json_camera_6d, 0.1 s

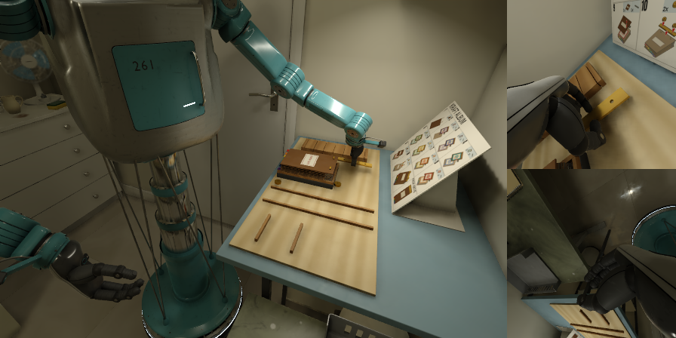R -227 210 472, 100 3 -2, -1 83 56, 24, tips 15 27 124, 21 67 125, 5 66 125. L 396 -22 1003, 1 85 52, -39 48 -78, 9, tips 18 -30 107, 18 -63 108, 6 -45 63. Base. Camera 540, -1 -85 -52
{"right": {"position": [-0.227, 0.210, 0.472], "rotation": [-0.037, 0.555, -0.831, -0.013, 0.831, 0.556], "gripper": 0.024, "thumb": [0.015, 0.027, 0.124], "index": [0.021, 0.067, 0.125], "middle": [0.005, 0.066, 0.125]}, "left": {"position": [0.396, -0.022, 1.003], "rotation": [0.923, 0.198, -0.332, -0.386, 0.485, -0.785], "gripper": 0.009, "thumb": [0.018, -0.030, 0.107], "index": [0.018, -0.063, 0.108], "middle": [0.006, -0.045, 0.063]}, "base": [0.000, 0.000, 0.000]}

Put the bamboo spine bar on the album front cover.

{"right": {"position": [-0.228, 0.210, 0.472], "rotation": [-0.037, 0.555, -0.831, -0.013, 0.831, 0.556], "gripper": 0.025, "thumb": [0.015, 0.027, 0.124], "index": [0.021, 0.067, 0.125], "middle": [0.005, 0.066, 0.125]}, "left": {"position": [0.396, -0.029, 1.000], "rotation": [0.923, 0.198, -0.331, -0.386, 0.485, -0.785], "gripper": 0.000, "thumb": [0.018, -0.036, 0.104], "index": [0.019, -0.057, 0.105], "middle": [0.006, -0.045, 0.063]}, "base": [0.000, 0.000, 0.000]}
